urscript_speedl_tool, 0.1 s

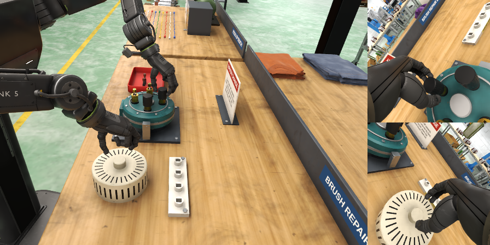R -131 436 517, 0 100 0, 91 0 41, 46, tips 12 10 104, 20 68 105, 6 69 105, -9 33 56, -18 32 50. L -42 420 801, -1 100 0, -93 -1 36, 35, tips 13 -16 104, 20 -63 105, 5 -63 105, -8 -33 54, -18 -33 48. Base. Camera 1435, 4 56 83, 100 -7 0

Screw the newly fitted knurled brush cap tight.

speedl(in_tool([0.000, 0.000, 0.000, 0.00, 0.00, 0.00]), a=5) # right
rq_move(111) # right
set_thumb([0.000, 0.000, 0.000]) # right
set_index([0.000, 0.000, 0.000]) # right
set_middle([0.000, 0.000, 0.000]) # right
set_ring([0.000, 0.000, 0.000]) # right
set_little([0.000, 0.000, 0.000]) # right
speedl(in_tool([0.005, 0.001, -0.003, 0.01, 0.01, -1.94]), a=5) # left
rq_move(142) # left
set_thumb([0.000, 0.000, 0.000]) # left
set_index([0.000, 0.000, 0.000]) # left
set_middle([0.000, 0.000, 0.000]) # left
set_ring([0.000, 0.000, 0.000]) # left
set_little([0.000, 0.000, 0.000]) # left
set_base([0.000, 0.000, 0.00])
